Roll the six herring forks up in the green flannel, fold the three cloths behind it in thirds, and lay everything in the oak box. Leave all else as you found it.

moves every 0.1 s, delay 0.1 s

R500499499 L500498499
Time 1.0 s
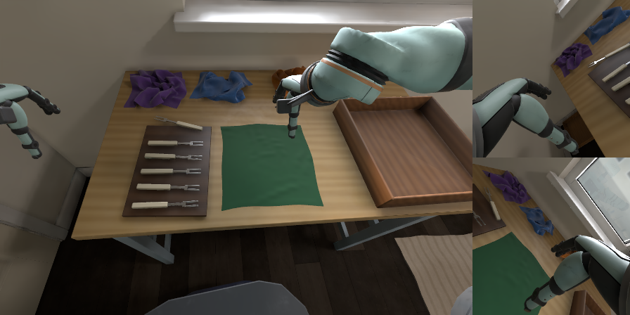C557 R531578327500600500482500598080t513490603i518589604m503590605e608519289 L421574309500600500518500402081t513510603i518411604m503411605e372546235

B496497497
B488488491
L503497497 B477478483
R507497496 B467469477
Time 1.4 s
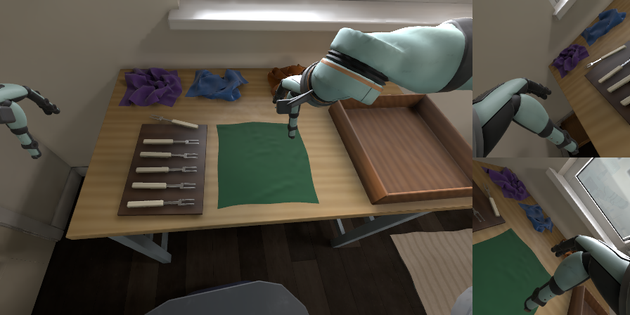C558 R532578326501600499482501598080t513490603i518589604m503590605e608519289 L422575308501600499518499402081t513510603i518411604m503410605e373546234

B462465474
B462465474
B467470477
B477478483
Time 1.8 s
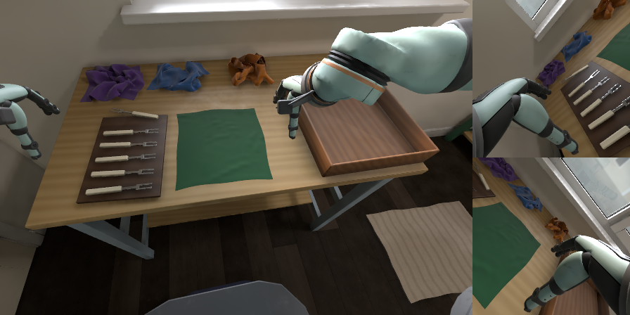C557 R530578327499600500482500598080t513490603i518589604m503590605e603520292 L420573309500600500518500402081t513510603i518411604m503410605e368546236

B489489491
hold
hold
hold
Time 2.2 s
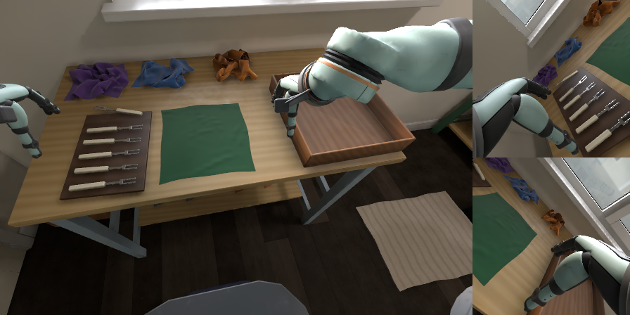C557 R530579327500600500482500598080t513490603i518589604m503590605e606520290 L420574310500600500518500402081t513510603i518411604m503410605e371547236

hold
hold
hold
R500499500
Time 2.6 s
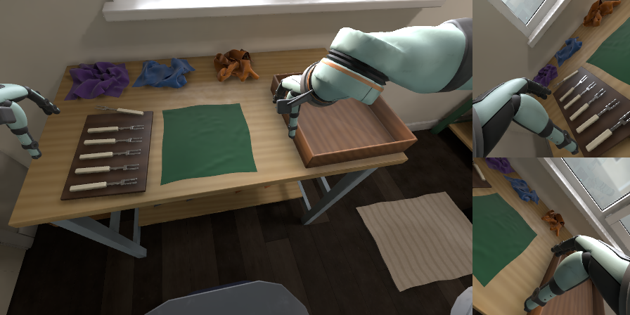C557 R531578327500600500482500598080t513490603i518589604m503590605e607519289 L421574309500600500518500402081t513510603i518411604m503411605e371546236

hold
hold
L501503497t500499500i500501500m500501500
L502508495t500494501i500506501m500507500
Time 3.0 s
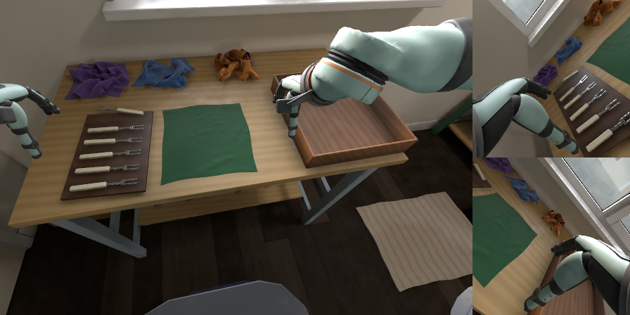C557 R531578327500600500482500598080t513490603i518589604m503590605e608519289 L421574309500600500518500402081t513510603i518411604m503411605e372546235

L502514494t500489501i500512501m500512500
L502519494t500485501i500514501m500512500
L502521494t500487500i500512500m500512500
L503521494t500488500i500511500m500512500
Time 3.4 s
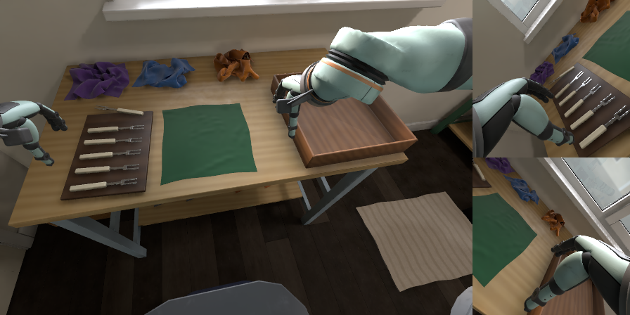C557 R531578327500600500482500598080t513490603i518589604m503590605e608519289 L421582307500600500518500402062t513498605i518424606m503422605e371549234

L503521494t500488500i500511500m500512500
L502521494t500488500i500511500m500512500
L502521494t500496500i500502500m500501500
L502521495t501485497i500509498m500504499
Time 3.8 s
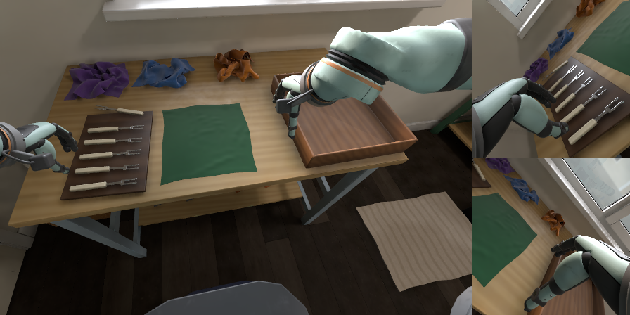C557 R531578327500600500482500598080t513490603i518589604m503590605e607519289 L422592305500600500518500402036t513485605i518437606m504436605e371554231

L502521495t500498500i500503500m500504500
L501520495t500495499i500506499m500504499
L501521496t501485496i500512497m500508498
L501520496t500501500i500501500m500501500
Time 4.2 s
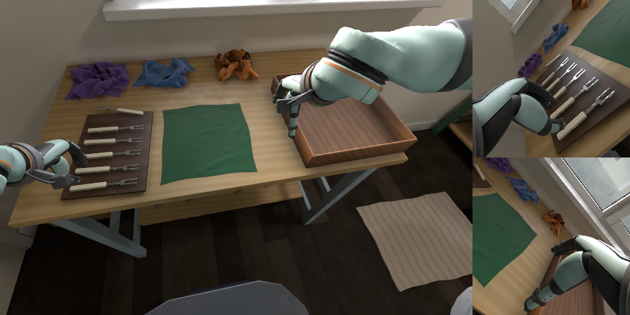C557 R531578327500600500482500598080t513490603i518589604m503590605e608519289 L423602303500600500518500402026t513479604i518442605m504439605e371559229

L501516496t500504501i500497501
L501511497
L501505499i500496501
hold
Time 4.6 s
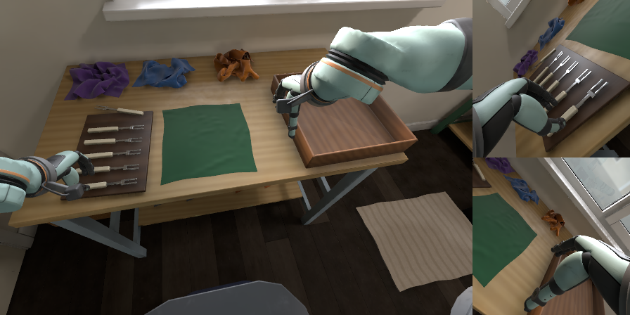C557 R531578327500600500482500598080t513490603i518589604m503590605e608519289 L423609302500600500518500402026t513479604i518442605m504440605e372564228

hold
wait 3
L501497498
hold
hold
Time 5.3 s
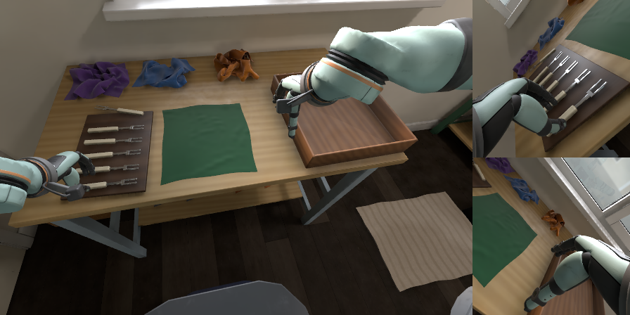C557 R531578327500600500482500598080t513490603i518589604m503590605e608519289 L423608302500600500518500402027t513480604i518441605m504440605e372565228

hold
L500500499
L500502499
L500504500
L500504500
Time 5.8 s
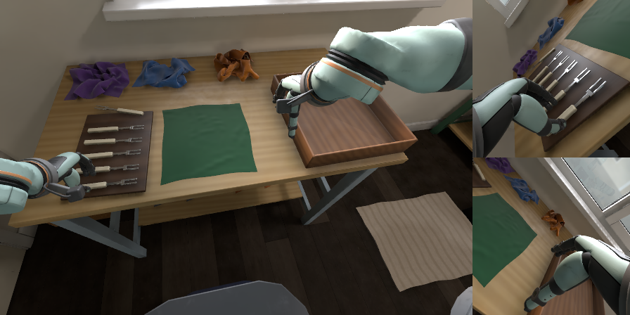C557 R531578327500600500482500598080t513490603i518589604m503590605e607519289 L423609302500600500518500402027t513480604i518441605m504440605e372565228

L500504499
L500504499
L500503500
L501503500
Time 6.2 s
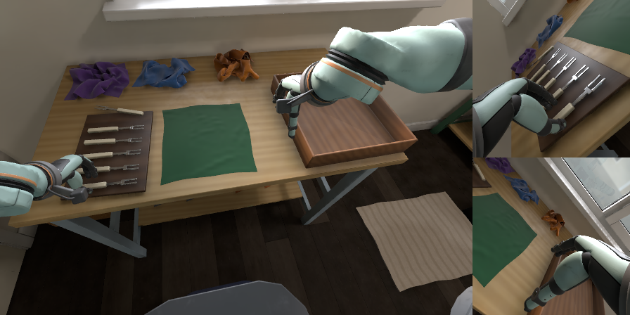C557 R531578327500600500482500598080t513490603i518589604m503590605e607519289 L423612302500600500518500402027t513480604i518441605m504440605e372566227

L501503499
L500503499
L500502499
L500502499
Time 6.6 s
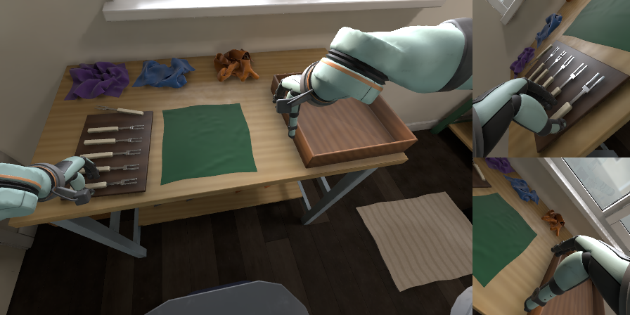C557 R531578327500600500482500598080t513490603i518589604m503590605e607519289 L423614302500600500518500402027t513480604i518441605m504440605e373568227

L500502499
L500501499
L501501499
L501501499
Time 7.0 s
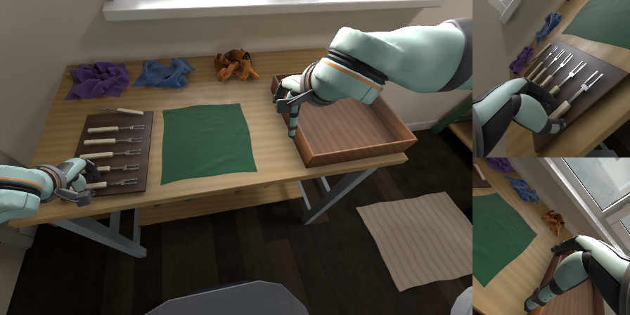C557 R531578327500600500482500598080t513490603i518589604m503590605e608519289 L423615302500600500518500402027t513480604i518441605m504440605e373569227

L500501499
L500501499
hold
L500499499
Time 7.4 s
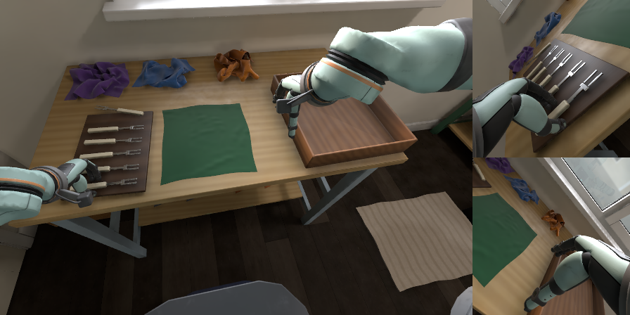C557 R531578327500600500482500598080t513490603i518589604m503590605e607519289 L423616302500600500518500402027t513480604i518441605m504440605e373569227

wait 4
Li500499500
hold
hold
hold
L501498499
Lt500495500i500505500m500504500
L501497500
Li500505500m500505500
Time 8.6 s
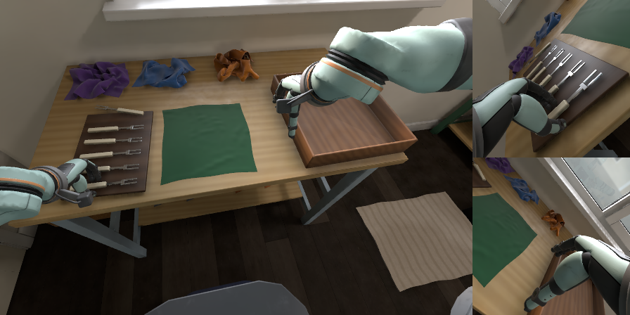C557 R531578327500600500482500598080t513490603i518589604m503590605e607519289 L423616302500600500518500402027t513480604i518441605m504441605e373569227

L500498499t500496500i500505500m500505500
Li500505500m500504500
Lt500497500i500505500m500505500
Lt499496500i500506500m500505500
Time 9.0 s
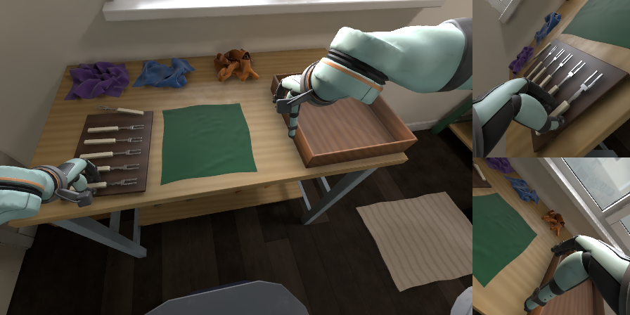C557 R531578327500600500482500598080t513490603i518589604m503590605e607519289 L423615302500600500518500402015t513475604i518447605m504447605e373569227

Li500506500m500505500
Lt499500500i500501500m500501500
Lt501492498i500505498m500501499
Lt502484495i499509496m500503498
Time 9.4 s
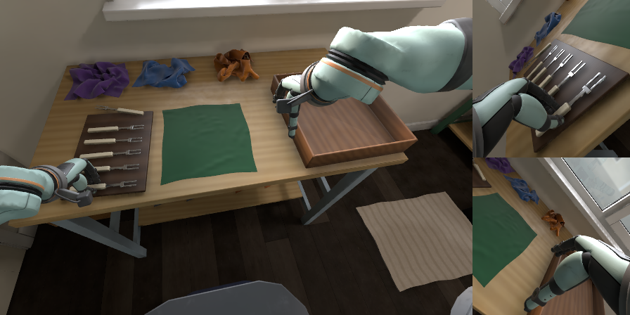C557 R531578327500600500482500598080t513490603i518589604m503590605e607519289 L423615302500600500518500402010t513474605i518451606m504450606e373569227

Lt503479492i499513494m500506497
hold
L501497499t502480492i499514494m500508497
L501496499
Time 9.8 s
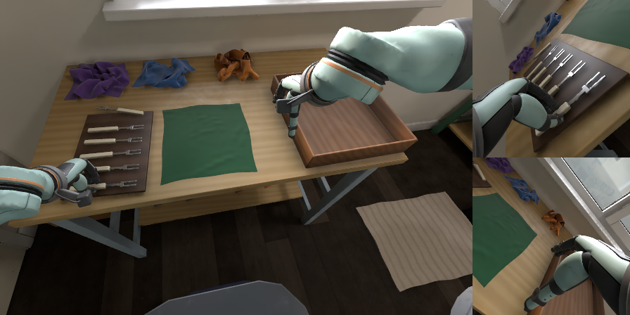C557 R531578327500600500482500598080t513490603i518589604m503590605e608519289 L423616302500600500518500402008t513471604i518452605m503450605e373569227

L500494499
L500492499
L501490500
L503488502
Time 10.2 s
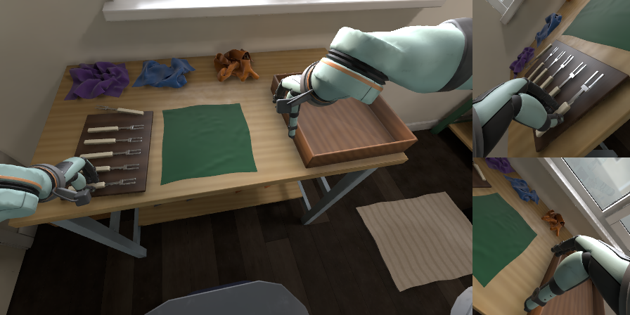C557 R531578327500600500482500598080t513490603i518589604m503590605e608519289 L423614302500600500518500402008t513471604i518452605m503451605e373568227

L506487504
L509486506
L509487506
L507490504
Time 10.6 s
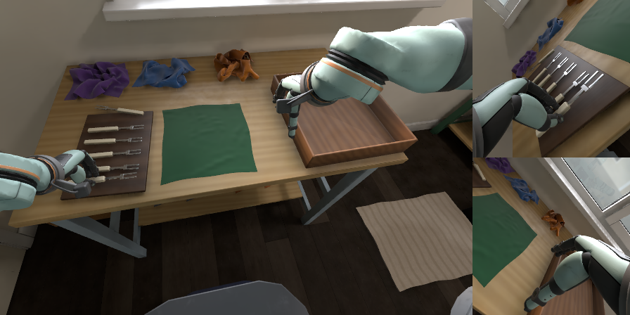C557 R531578327500600500482500598080t513490603i518589604m503590605e608519289 L425609304500600500518500402008t513471604i518452605m503451605e373567231

L504494502
hold
hold
hold
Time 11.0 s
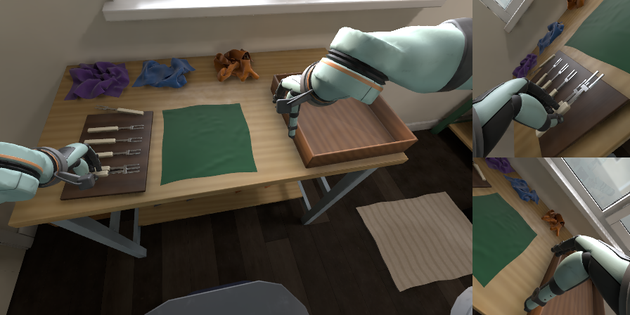C557 R531578327500600500482500598080t513490603i518589604m503590605e607519289 L427606305500600500518500402008t513471604i518452605m503451605e374567234

L509497503
L519496508
L530495514
L537495518
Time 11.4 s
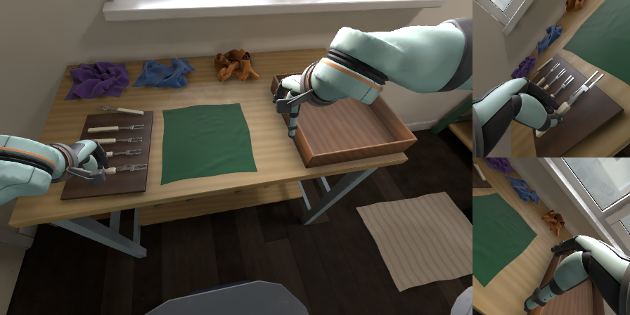C557 R531578327500600500482500598080t513490603i518589604m503590605e608519289 L433606308500600500518500402008t513471604i518452605m503451605e377569238

L540496518
L540497517
L539497517
L539498517
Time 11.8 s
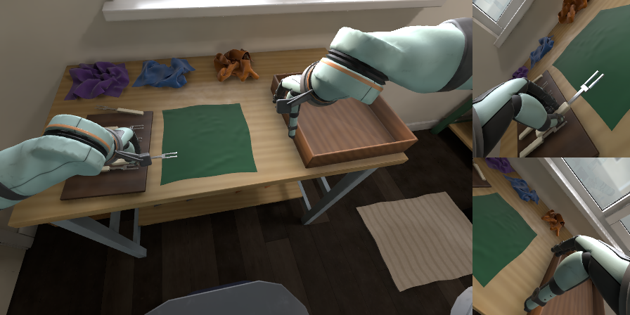C557 R531578327500600500482500598080t513490603i518589604m503590605e607519289 L450605316500600499518499402008t513471604i518452605m503451605e388574255

L539501517
L540504517
L538506516
L535507514
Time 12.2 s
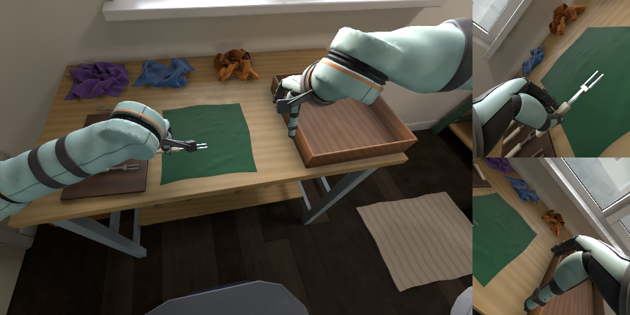C557 R531578327500600500482500598080t513490603i518589604m503590605e607519289 L467607324500600499518499402008t513471604i518452605m503451605e403577269

L529507511
L522508508
L516510505
L512511503
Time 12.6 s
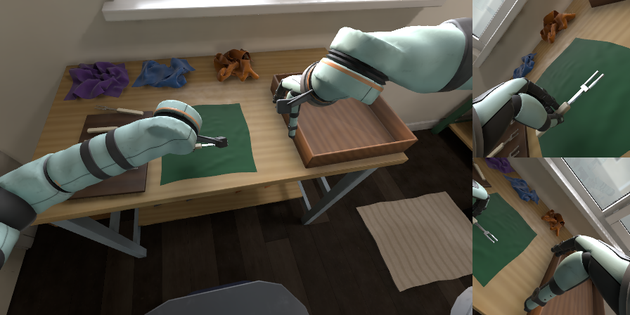C557 R531578327500600500482500598080t513490603i518589604m503590605e607519289 L479611329500600499518499402008t513471604i518452605m503451605e416579275

L507509501
L502506500
hold
L500499499
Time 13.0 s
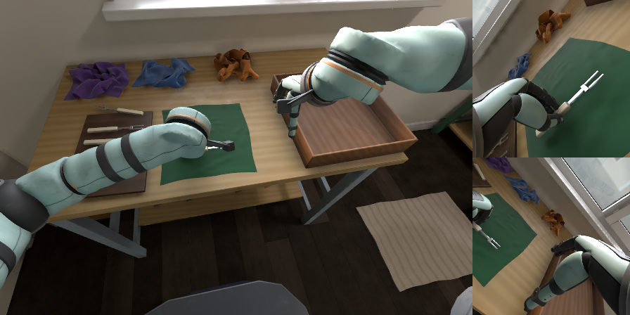C557 R531578327500600500482500598080t513490603i518589604m503590605e607519289 L482615330500600500518500402008t513471604i518452605m503451605e419581275

hold
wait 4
L498498498
hold
hold
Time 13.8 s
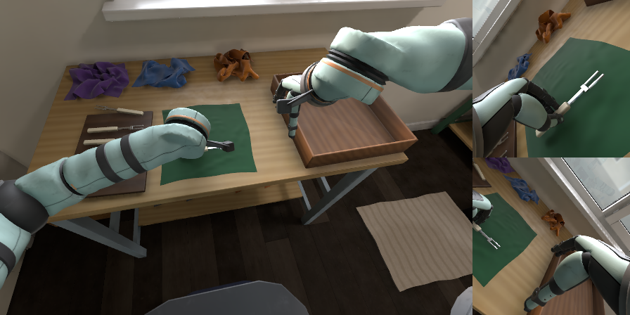C557 R531578327500600500482500598080t513490603i518589604m503590605e607519289 L482615330500600500518500402008t513471604i518452605m503451605e419582275

L500499499
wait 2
L500499499
L500500499
L499501499
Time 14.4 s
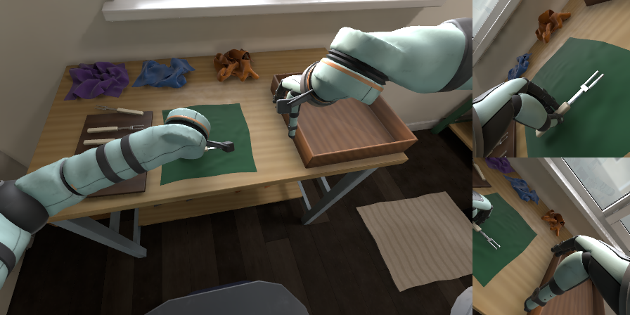C557 R531578327500600500482500598080t513490603i518589604m503590605e607519289 L482615330500600500518500402008t513471604i518452605m503451605e419582275

L499501499
L499501499
L500501499
L500501499
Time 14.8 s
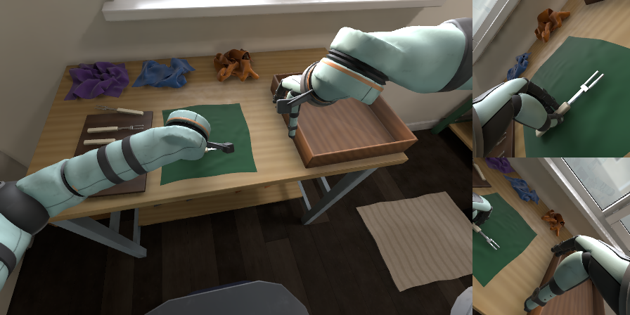C557 R531578327500600500482500598080t513490603i518589604m503590605e607519289 L482616330500600500518500402008t513471604i518452605m503451605e419582274

L499501499
L499501499
L500501498
L500501498
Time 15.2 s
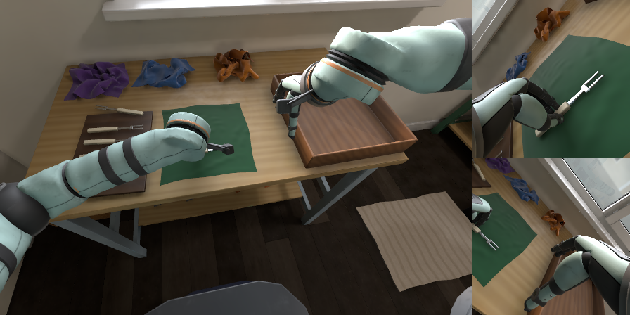C557 R531578327500600500482500598080t513490603i518589604m503590605e607519289 L482617330500600500518500402008t513471604i518452605m503451605e419583274

L499502499
L499503500
L499499499
hold
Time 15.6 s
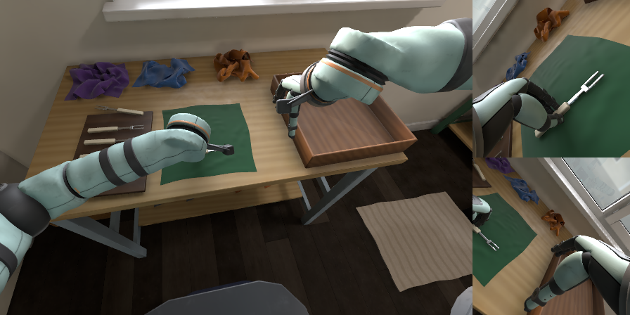C557 R531578327500600500482500598080t513490603i518589604m503590605e607520289 L482618331500600500518500402008t513472604i518452605m503452605e419583275

hold
hold
hold
hold
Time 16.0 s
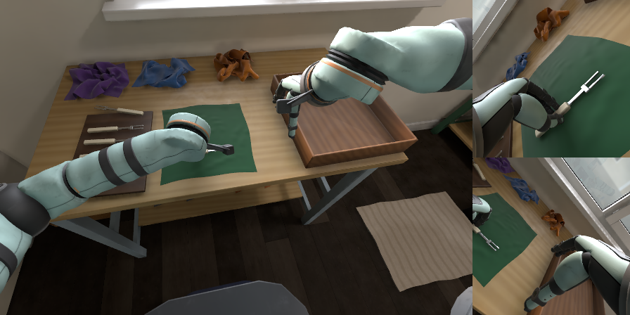C557 R531578327500600500482500598080t513490603i518589604m503590605e607519289 L482618330500600500518500402008t513472604i518452605m503452605e419583274

L499498499t502482494i499512496m501505498
Lt501492498i500505498m500502499
L500498500t500501500i500499500m500499500
L500498499t500501500
Lt500502500i500498500m500498500
Lt500502500i500498500m500498500
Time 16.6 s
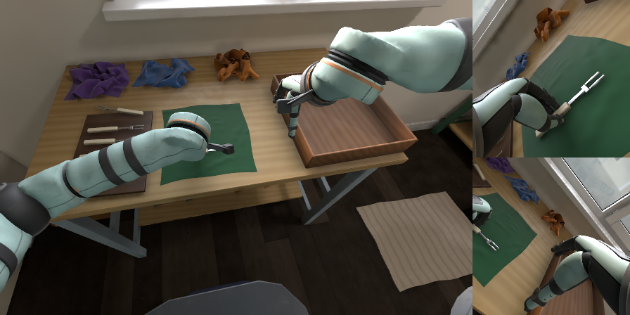C557 R531578327500600500482500598080t513490603i518589604m503590605e607519289 L482617330500600500518500402011t513474605i518451605m503450605e419583274

Lt500504500i500495500m500495500
Li500495500
Lt500502500
hold
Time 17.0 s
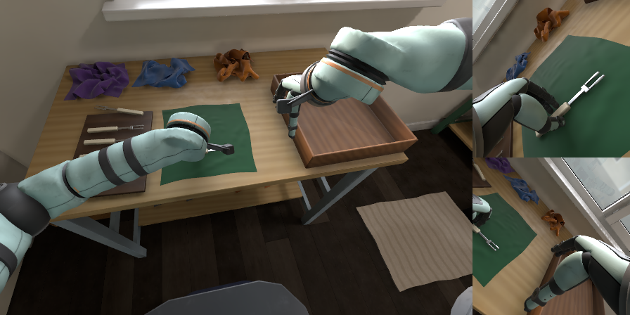C557 R531578327500600500482500598080t513490603i518589604m503590605e607519289 L482617330500600500518500402018t513477605i518447605m503446605e419583274

L499498499i500498500m501498500
L499495499i500499500
L500492499t500501500i500498500m500498500
L500488499m500499500
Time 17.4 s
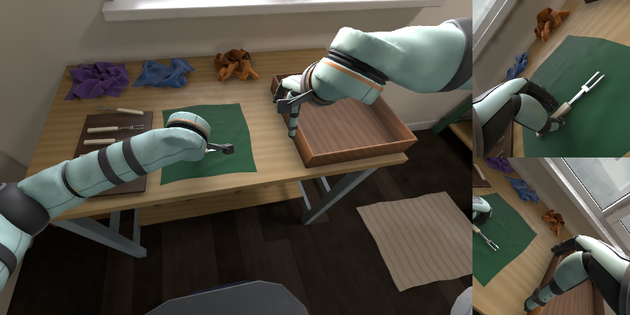C557 R531578327500600500482500598080t513490603i518589604m503590605e607519289 L482617330500600500518500402021t513478605i518444605m503444605e419583274

L499485499t500502500i500498500m500498500
L496484500500501500500
L491484503t500502500
L480483508500503500500i500499500m500499500
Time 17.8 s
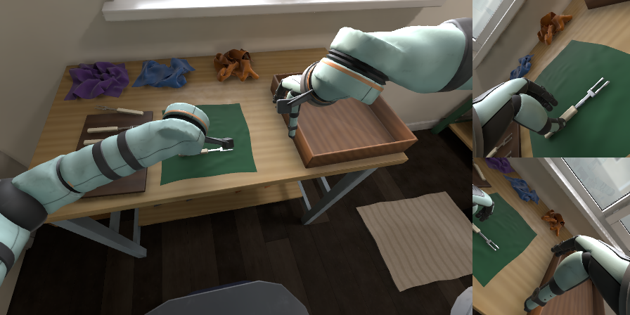C557 R531578327500600500482500598080t513490603i518589604m503590605e607519289 L481611331500600500518500402024t513479605i518442605m503442605e418580275

L470482513500505500500i500499500m500499500
L462483517500506500500t500501500
L457485520500506500500
L457489521500506500500
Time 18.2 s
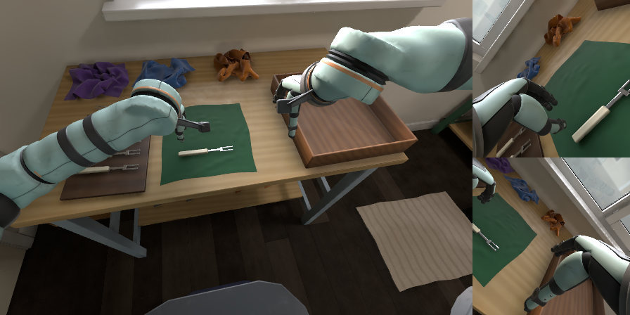C557 R531578327500600500482500598080t513490603i518589604m503590605e607519289 L469605336500600499511499401027t513480605i518441605m504441605e410575274

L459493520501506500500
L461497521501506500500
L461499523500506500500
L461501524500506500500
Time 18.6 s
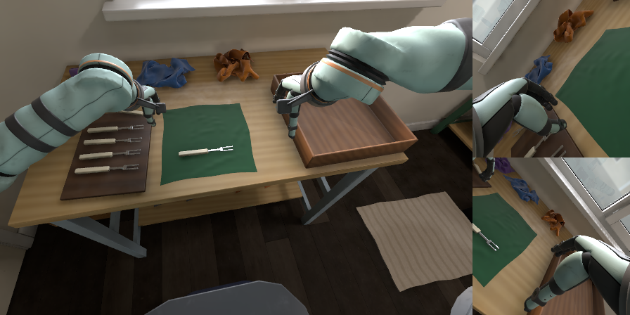C557 R531578327500600500482500598080t513490603i518589604m503590605e607519289 L451602346500600500502500400027t512481605i518441605m504441605e401572269

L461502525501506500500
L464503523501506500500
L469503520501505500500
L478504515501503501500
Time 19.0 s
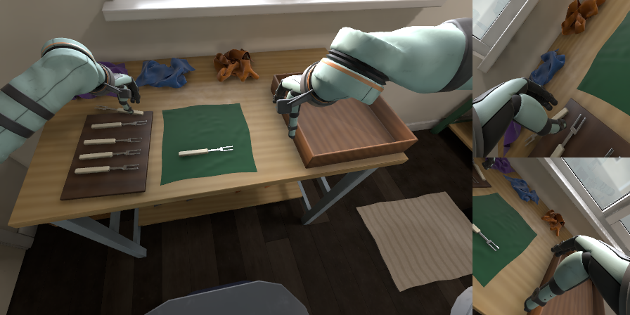C557 R531578327500600500482500598080t513490603i518589604m503590605e607519289 L435603357501600499492499400027t512481605i518441605m504441605e399570269

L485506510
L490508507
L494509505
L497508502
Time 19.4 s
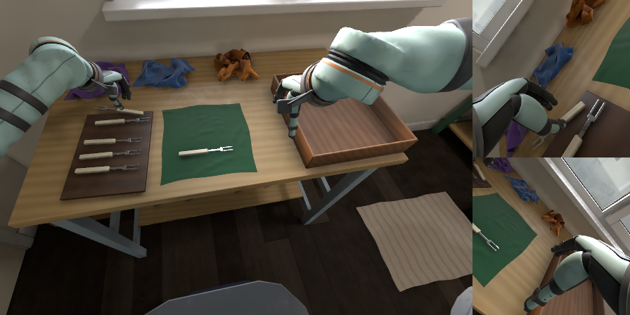C557 R531578327500600500482500598080t513490603i518589604m503590605e607519289 L427607363500600500490500401027t512481605i518441605m504441605e400570270

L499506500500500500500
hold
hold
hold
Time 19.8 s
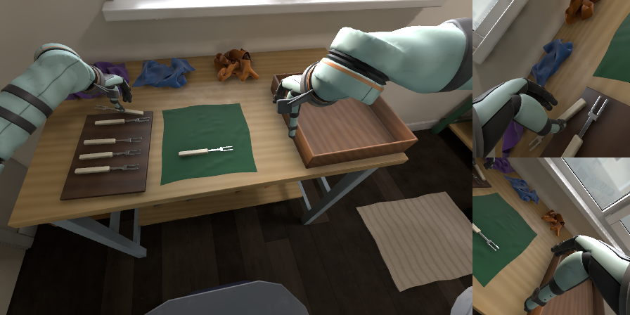C557 R531578327500600500482500598080t513490603i518589604m503590605e608519289 L426610364500600500490500401027t512481605i518441605m504441605e401571270

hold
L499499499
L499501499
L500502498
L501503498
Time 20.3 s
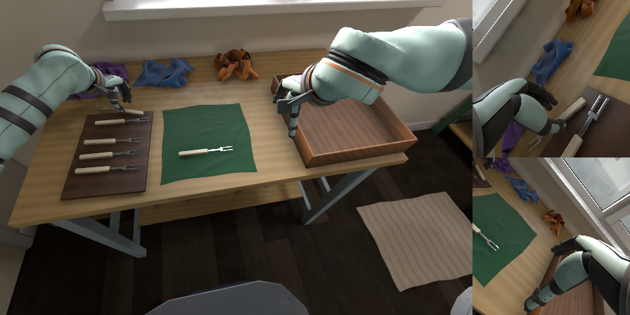C557 R531578327500600500482500598080t513490603i518589604m503590605e607519289 L425611364500600500490500401027t512481605i518441605m504441605e401571270

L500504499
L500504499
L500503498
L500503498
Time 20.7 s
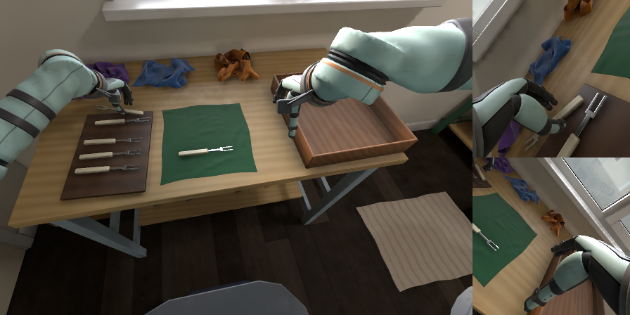C557 R531578327500600500482500598080t513490603i518589604m503590605e607519289 L425613364500600500490500401027t512481605i518441605m504441605e402572270

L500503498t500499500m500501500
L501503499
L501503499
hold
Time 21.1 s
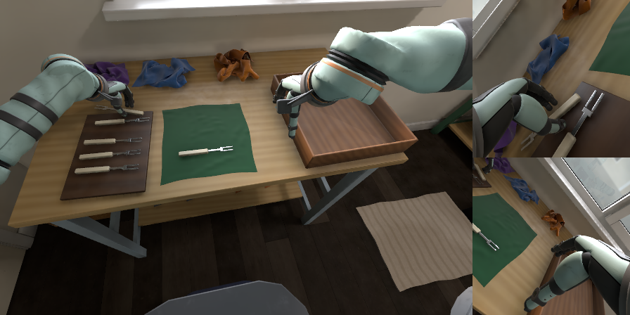C557 R531578327500600500482500598080t513490603i518589604m503590605e608519289 L426615364500600500490500401026t513480605i518441605m504441605e402573270

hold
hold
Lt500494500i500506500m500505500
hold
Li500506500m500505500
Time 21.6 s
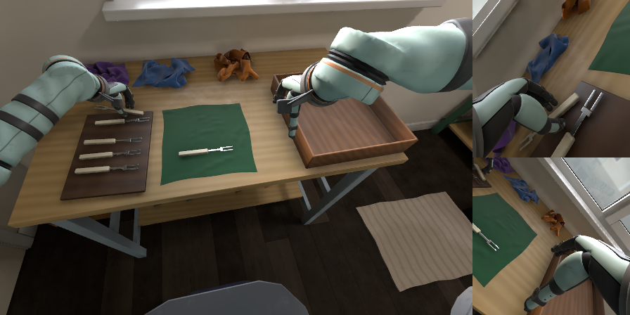C557 R531578327500600500482500598080t513490603i518589604m503590605e607519289 L426616364500600500490500401022t513478605i518443606m504444605e402573270

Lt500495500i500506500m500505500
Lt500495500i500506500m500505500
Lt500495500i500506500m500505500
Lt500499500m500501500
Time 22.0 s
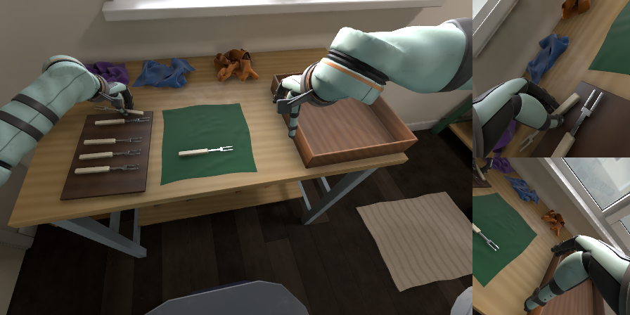C557 R531578327500600500482500598080t513490603i518589604m503590605e607519289 L426616364500600500490500401011t513473605i518450606m504449606e402573270

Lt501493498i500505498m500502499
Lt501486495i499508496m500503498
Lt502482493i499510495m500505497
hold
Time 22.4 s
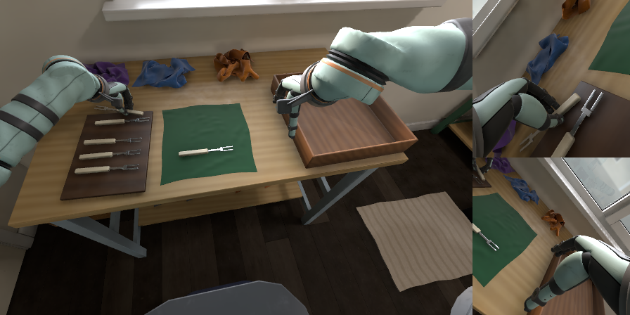C557 R531578327500600500482500598080t513490603i518589604m503590605e607519289 L426616364500600500490500401009t513472605i518451605m503450605e402573270

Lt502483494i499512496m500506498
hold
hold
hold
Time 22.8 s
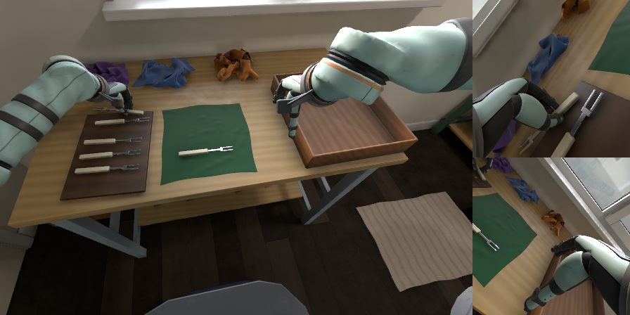C557 R531578327500600500482500598080t513490603i518589604m503590605e607519289 L426616364500600500490500401008t513471604i517451606m503450605e402573270

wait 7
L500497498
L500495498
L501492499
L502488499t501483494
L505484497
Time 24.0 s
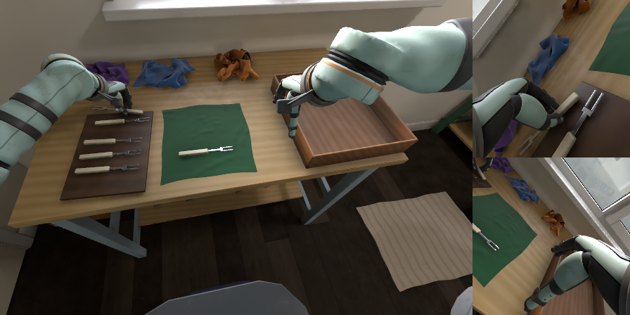C557 R531578327500600500482500598080t513490603i518589604m503590605e608519289 L426614364500600500490500401008t513471604i517451606m503450605e402573270

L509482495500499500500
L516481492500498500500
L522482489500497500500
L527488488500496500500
